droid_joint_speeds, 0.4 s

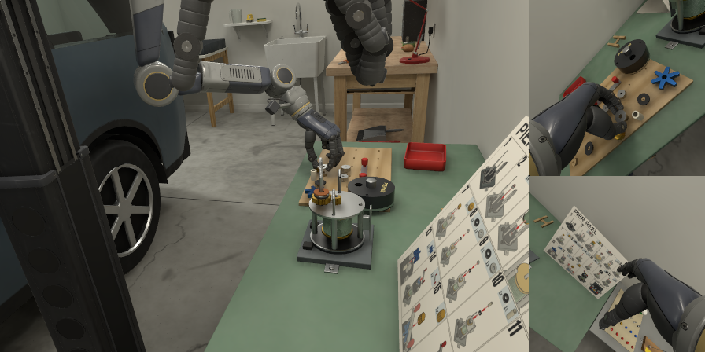R joints 92 49 -53 120 60 -100 1, 369 -393 1248, 0 0 -100, 100 0 0, 96, tips 15 -12 123, 21 106 124, 4 106 125, -13 107 122, -28 104 102. L joints 81 0 -55 79 34 -56 -63, 433 270 891, 2 -1 -100, -92 40 -2, 21, tips 15 -27 125, 24 -63 126, 7 -62 126, -10 -41 62, -21 -39 56. Torso joints 817. Base. Camera 389 -649 1288, -11 90 -42, 99 8 -8

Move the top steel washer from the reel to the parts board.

[0.00, 0.00, 0.00, 0.00, 0.00, 0.00, 0.00, 0.00, 0.000, 0.000, 0.000, 0.000, 0.000, 0.000, 0.000, 0.000, 0.000, 0.000, 0.000, 0.000, 0.000, 0.000, 0.000, 0.00, 0.00, 0.00, -0.02, 0.00, 0.01, -0.01, 0.94, 0.000, 0.000, 0.000, 0.000, 0.000, 0.000, 0.000, 0.000, 0.000, 0.000, 0.000, 0.000, 0.000, 0.000, 0.000, 0.000, 0.000, 0.000, 0.000]
